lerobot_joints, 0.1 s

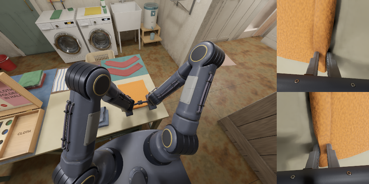R joints 17 41 13 135 -127 30 23, 377 -203 837, 33 1 -94, 94 0 33, 15. L joints -48 59 -9 117 -79 20 28, 376 -34 837, 32 0 -95, -95 0 -32, 16. Torso joints 555. Base. Head -16 56. Camera 41 -21 1557, 54 -16 -83, -28 -96 0
{"right_j1.pos": 16.9, "right_j2.pos": 41.1, "right_j3.pos": 13.2, "right_j4.pos": 135.2, "right_j5.pos": -126.5, "right_j6.pos": 30.5, "right_j7.pos": 23.2, "right_grip.pos": 14, "left_j1.pos": -47.8, "left_j2.pos": 59.0, "left_j3.pos": -9.2, "left_j4.pos": 116.6, "left_j5.pos": -79.3, "left_j6.pos": 19.9, "left_j7.pos": 28.2, "left_grip.pos": 14, "t1.pos": 554.6, "forward.pos": 0.0, "left.pos": 0.0, "turn_left.pos": 0.0, "pan.pos": -16.2, "tilt.pos": 55.6}

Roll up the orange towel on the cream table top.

{"right_j1.pos": 17.1, "right_j2.pos": 41.4, "right_j3.pos": 13.3, "right_j4.pos": 135.3, "right_j5.pos": -126.7, "right_j6.pos": 30.6, "right_j7.pos": 23.4, "right_grip.pos": 12, "left_j1.pos": -47.8, "left_j2.pos": 59.3, "left_j3.pos": -9.2, "left_j4.pos": 116.6, "left_j5.pos": -79.3, "left_j6.pos": 19.8, "left_j7.pos": 28.4, "left_grip.pos": 13, "t1.pos": 554.1, "forward.pos": -0.1, "left.pos": 0.2, "turn_left.pos": 0.0, "pan.pos": -16.2, "tilt.pos": 55.6}
